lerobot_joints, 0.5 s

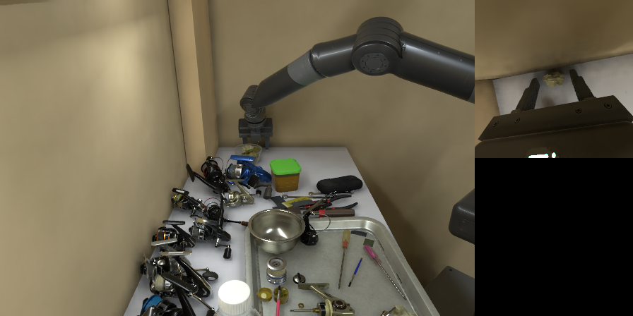R joints -46 64 -37 68 8 43 67, 775 249 777, 35 -32 -88, -67 -74 1, 62. Camera -125 1036 1295, 71 -56 -43, -63 -78 -5
{"j1.pos": -45.5, "j2.pos": 64.4, "j3.pos": -36.7, "j4.pos": 68.5, "j5.pos": 8.1, "j6.pos": 43.4, "j7.pos": 66.8, "grip.pos": 57}

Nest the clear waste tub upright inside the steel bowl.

{"j1.pos": -45.5, "j2.pos": 64.4, "j3.pos": -36.7, "j4.pos": 68.4, "j5.pos": 8.1, "j6.pos": 43.5, "j7.pos": 66.8, "grip.pos": 16}
